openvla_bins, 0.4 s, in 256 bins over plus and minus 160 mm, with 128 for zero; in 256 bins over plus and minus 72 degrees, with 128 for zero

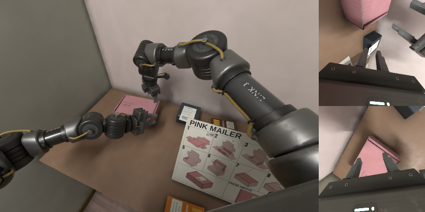R -41 -54 747, 2 53 85, 51 73 -46, 61. L -29 62 651, 65 -7 76, 24 -93 -29, 24. Base. Camera 654, 0 -70 -72

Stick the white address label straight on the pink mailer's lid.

136 111 127 146 111 71 60 198 122 129 144 131 135 57 128 128 128
